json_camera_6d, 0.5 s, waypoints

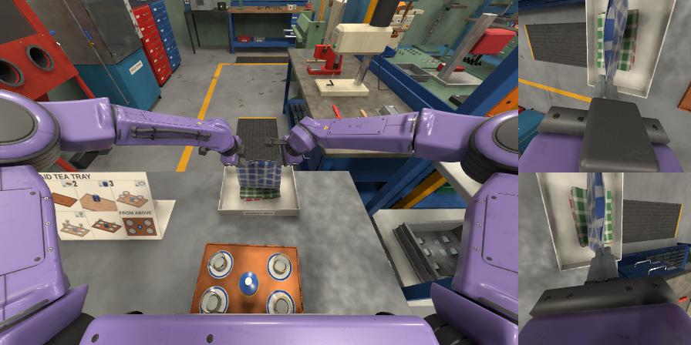R 83 -43 670, -24 30 92, -14 -95 28, 3. L -71 -42 669, 21 31 93, -12 95 -29, 3. Base. Head 0 50. Camera 1542, 0 -64 -77
{"right": {"position": [0.083, -0.043, 0.670], "rotation": [-0.960, 0.061, -0.274, -0.140, -0.951, 0.277], "gripper": 0.003}, "left": {"position": [-0.071, -0.042, 0.669], "rotation": [0.970, 0.055, -0.236, -0.123, 0.950, -0.287], "gripper": 0.003}, "base": [0.000, 0.000, 0.000], "head": [0.002, 0.872]}

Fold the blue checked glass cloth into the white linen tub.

{"right": {"position": [0.083, -0.135, 0.668], "rotation": [-0.960, 0.087, -0.267, -0.140, -0.973, 0.186], "gripper": 0.000}, "left": {"position": [-0.071, -0.131, 0.665], "rotation": [0.971, 0.074, -0.226, -0.119, 0.975, -0.190], "gripper": 0.000}, "base": [0.000, 0.000, 0.000], "head": [0.003, 0.872]}
